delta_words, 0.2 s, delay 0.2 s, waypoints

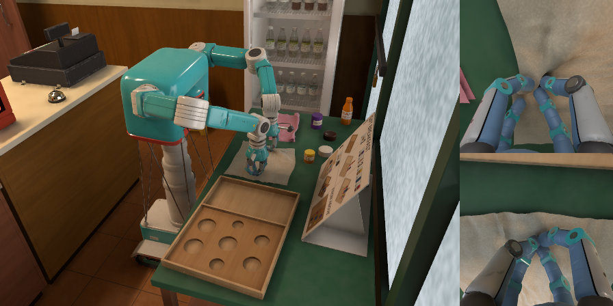R 81 828 1105, 1 100 0, -43 1 90, 0, tips 0 -2 124, 12 0 117, 0 6 124, -8 0 124. L 143 829 1284, 0 100 1, 45 1 -89, 30, tips 0 15 123, 12 0 123, 0 -28 123, -4 0 123. Base. Camera 841, -2 55 83, 100 3 0

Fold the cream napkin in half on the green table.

R left 1 down 1 near 1 tipaway 0 open 1t500513492i499500500m500481488r518500488 L down 1 tipaway 0 close 19t500496500i496500500m500504500r499500500 B500500500
